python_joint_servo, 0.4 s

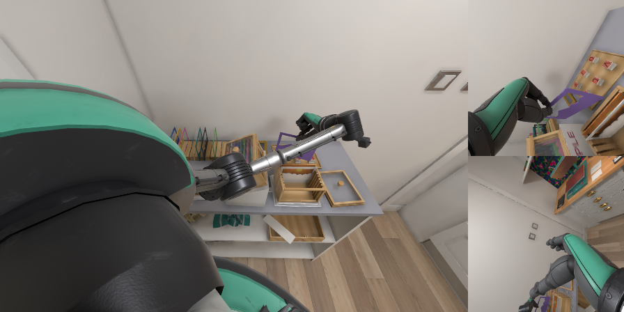R joints -2 39 48 122 -93 69 -97, 418 -383 556, 52 86 3, 82 -48 -32, 96, tips 15 -12 123, 21 106 124, 4 106 125, -13 107 122, -28 104 102. L joints 43 6 -29 70 -29 -97 38, 593 240 244, -14 48 -87, -84 -51 -15, 0, tips 15 -40 125, 17 -52 126, 7 -43 67, -10 -41 59, -22 -41 54. Torso joints 450. Base. Head 45 46. Camera 58 57 670, 49 49 -72, 71 -71 0
right.servo_j([-0.038, 0.687, 0.838, 2.135, -1.621, 1.212, -1.701])
right.gripper.move(0.096)
right.move_thumb(0.015, -0.012, 0.123)
right.move_index(0.021, 0.106, 0.124)
right.move_middle(0.004, 0.106, 0.125)
right.move_ring(-0.013, 0.107, 0.122)
right.move_little(-0.028, 0.104, 0.102)
left.servo_j([0.751, 0.096, -0.511, 1.220, -0.511, -1.685, 0.670])
left.gripper.move(0.000)
left.move_thumb(0.015, -0.040, 0.125)
left.move_index(0.017, -0.052, 0.126)
left.move_middle(0.007, -0.043, 0.067)
left.move_ring(-0.010, -0.041, 0.059)
left.move_little(-0.022, -0.041, 0.054)
torso.move(0.450)
base.move(0.000, 0.000, 0.000)
head.move(0.786, 0.809)

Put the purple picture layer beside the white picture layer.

right.servo_j([-0.038, 0.688, 0.836, 2.137, -1.623, 1.211, -1.698])
left.servo_j([0.831, -0.032, -0.595, 1.052, -0.528, -1.901, 0.920])
left.move_thumb(0.015, -0.046, 0.123)
left.move_index(0.017, -0.046, 0.124)
left.move_ring(-0.010, -0.041, 0.060)
left.move_little(-0.021, -0.040, 0.054)
head.move(0.785, 0.808)
